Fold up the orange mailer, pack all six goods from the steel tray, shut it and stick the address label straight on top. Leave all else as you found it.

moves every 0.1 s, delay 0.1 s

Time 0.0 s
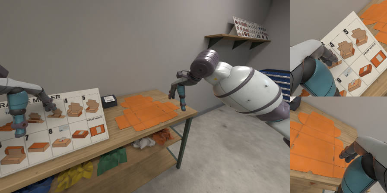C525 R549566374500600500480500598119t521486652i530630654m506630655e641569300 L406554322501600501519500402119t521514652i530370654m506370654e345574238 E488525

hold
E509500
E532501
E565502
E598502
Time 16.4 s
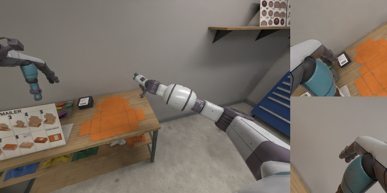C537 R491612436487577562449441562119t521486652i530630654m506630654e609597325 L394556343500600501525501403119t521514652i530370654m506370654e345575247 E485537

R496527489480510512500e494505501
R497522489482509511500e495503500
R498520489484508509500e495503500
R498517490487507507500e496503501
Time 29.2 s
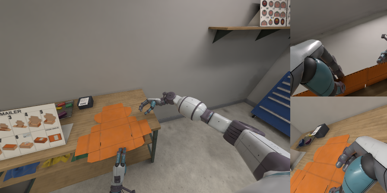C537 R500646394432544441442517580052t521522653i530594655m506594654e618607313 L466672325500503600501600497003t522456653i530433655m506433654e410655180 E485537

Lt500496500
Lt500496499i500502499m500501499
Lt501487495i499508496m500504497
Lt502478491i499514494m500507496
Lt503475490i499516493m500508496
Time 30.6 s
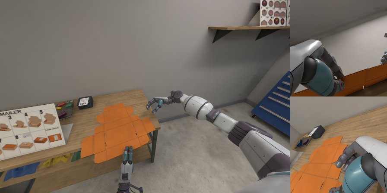C537 R517646399432544441442517580052t521522653i530594655m506594654e622606310 L480672329499503600501600497000t521453652i529435654m505435653e419659185 E485537

L515501504
hold
hold
hold
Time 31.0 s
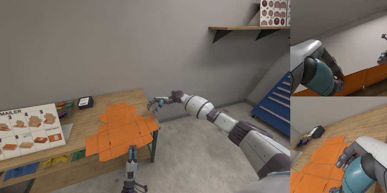C537 R517646399432544441442517580052t521522653i530594655m506594654e622606310 L484672330499503600501600497000t521453652i529435654m505435653e422660186 E485537

hold
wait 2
L499500500
hold
R499499499
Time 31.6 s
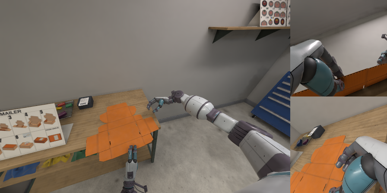C537 R517646399432544441442517580052t521522653i530594655m506594654e622606310 L483672330499503600501600497000t521453652i529435654m505435653e422660186 E485537

hold
R500502500499500500500 L500501501
R496510500495500500500e494500505 L500507501503500501500e495501512
R491517500490500499500 L500513502506500502500e491501524
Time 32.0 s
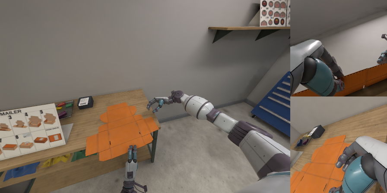C537 R516647399432542440442520579052t521522653i530594655m506594654e621606312 L483673330499501600500600499000t521453652i529435654m505435653e421660188 E485537

R489521501488500499500 L499517503507500502500e494502527
R488521501489500500500 L499517504508501502500e497502528
R489522499489499500500 L499517504507501502500e499501527
R488520498489499499500 L499514504506500502500e500501523
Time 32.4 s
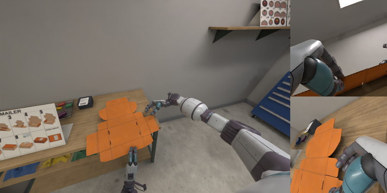C537 R511657398432529432442535573052t521522653i530594655m506594654e612609315 L483680331500488599497599512000t521453652i529436654m505434653e420661199 E485537

R482514496492500499500 L500508503e501500514
R474511491495500499500 L500504501
R467503487
R463502485
